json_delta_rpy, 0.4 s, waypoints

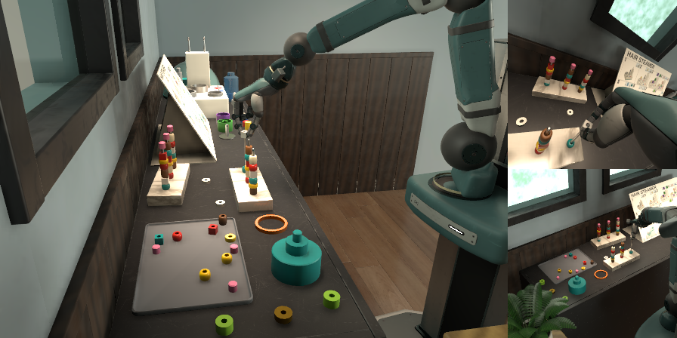R 519 -254 145, 15 14 -98, 68 -73 0, 4, tips 16 34 124, 16 60 125, 7 45 63. Base. Camera 802 690 454, -28 -88 -39, -95 31 0

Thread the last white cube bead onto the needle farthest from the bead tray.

{"arm": {"position": {"x": 0.4, "y": -0.3, "z": -6.0}, "rotation": {"roll": -6.2, "pitch": 6.8, "yaw": 12.0}, "grip": 0.00, "thumb": {"thumb_x": 0.6, "thumb_y": 10.3, "thumb_z": -3.1}, "index": {"index_x": 1.7, "index_y": -8.7, "index_z": -3.4}, "middle": {"middle_x": 0.0, "middle_y": 0.0, "middle_z": -0.1}}}
